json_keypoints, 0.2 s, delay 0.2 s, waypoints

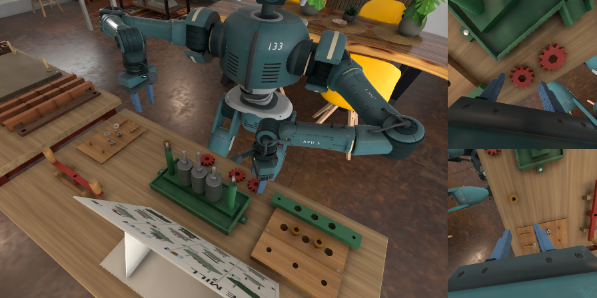R 319 -298 988, 0 1 -100, 99 -16 0, 46. L 348 125 840, 0 0 -100, -87 -50 0, 70. Base. Camera 846 181 1475, -66 -24 -72, -38 92 5
{"right": {"points": [318.2, -298.6, 1108.2, 285.9, -292.4, 988.2, 351.2, -303.3, 988.3]}, "left": {"points": [347.8, 124.9, 960.4, 308.6, 102.6, 840.4, 386.7, 147.7, 840.4]}, "base": [0.0, 0.0, 0.000]}

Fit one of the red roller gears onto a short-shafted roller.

{"right": {"points": [318.2, -298.6, 1108.2, 285.9, -292.4, 988.1, 351.1, -303.3, 988.2]}, "left": {"points": [347.6, 124.9, 936.4, 308.6, 102.6, 816.3, 386.7, 147.6, 816.5]}, "base": [0.6, -0.2, 0.000]}
